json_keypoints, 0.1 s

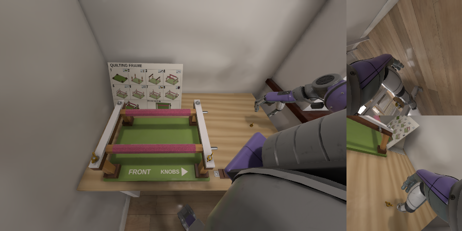R 146 -665 882, 0 1 -100, 99 15 0, 42, tips 15 18 124, 24 75 125, 6 75 125, -10 40 66. L -195 246 483, -65 -65 -40, 31 -70 64, 96, tips 15 12 123, 21 -106 124, 4 -106 125, -13 -107 122. Base. Head -40 50. Camera 140 -50 1325, 49 -42 -76, -64 -76 0
{"right": {"points": [146.2, -666.1, 1001.9, 115.4, -670.0, 882.0, 176.5, -660.9, 881.9], "thumb": [14.9, 18.3, 124.4], "index": [23.6, 75.3, 125.4], "middle": [5.8, 75.0, 125.0], "ring": [-9.8, 40.2, 65.8]}, "left": {"points": [-118.0, 324.8, 530.7, -177.3, 205.8, 520.5, -213.7, 287.0, 446.0], "thumb": [15.1, 12.1, 123.1], "index": [21.1, -105.7, 124.2], "middle": [4.0, -106.2, 125.3], "ring": [-12.5, -106.9, 121.5]}, "base": [0.0, 0.0, 0.000], "head": [-0.700, 0.868]}

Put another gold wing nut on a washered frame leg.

{"right": {"points": [142.6, -670.5, 954.6, 111.3, -675.1, 834.8, 172.1, -666.2, 834.4], "thumb": [15.4, 18.2, 124.6], "index": [23.6, 75.4, 125.4], "ring": [-9.8, 40.2, 65.9]}, "left": {"points": [-117.9, 324.7, 530.7, -177.4, 205.9, 520.5, -213.6, 287.1, 445.9]}, "base": [0.0, -0.1, 0.000]}
